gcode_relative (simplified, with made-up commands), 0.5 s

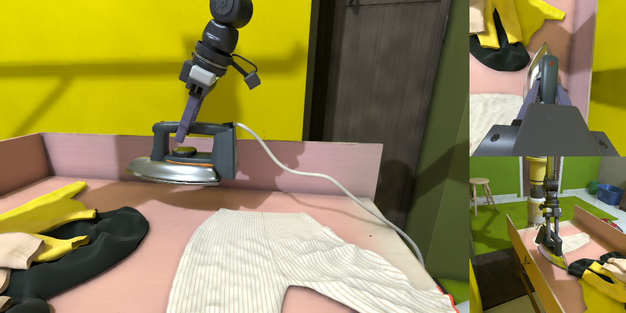R 559 -157 590, 45 -12 -88, 5 -99 16, 31. Camera 365 321 690, 18 -94 -29, -98 -18 -1

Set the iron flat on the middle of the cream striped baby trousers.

G91 G1 X-91.6 Y63.0 Z0.7 A-0.2 B0.0 C8.6 S0.5
